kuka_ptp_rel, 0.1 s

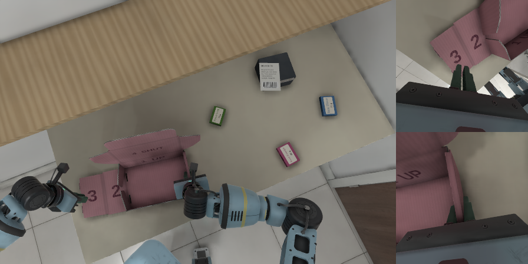R joints 69 36 -77 116 23 -83 74, 467 -126 28, 50 3 -87, 4 -100 -1, 9. L joints 94 56 -87 106 92 -73 6, 448 238 94, -10 -28 -95, -64 -72 28, 6. Torso joints 438. Base. Camera 365 -133 1069, 24 -5 -97, -18 -98 1

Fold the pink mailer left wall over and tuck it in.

R: PTP_REL {A1 -0.06, A2 0.00, A3 -0.03, A4 -0.07, A5 -0.02, A6 0.08, A7 0.00}
R: GRIP(0.0)
L: PTP_REL {A1 -0.22, A2 1.66, A3 -0.92, A4 -0.84, A5 2.23, A6 2.70, A7 2.63}
L: GRIP(7.7)
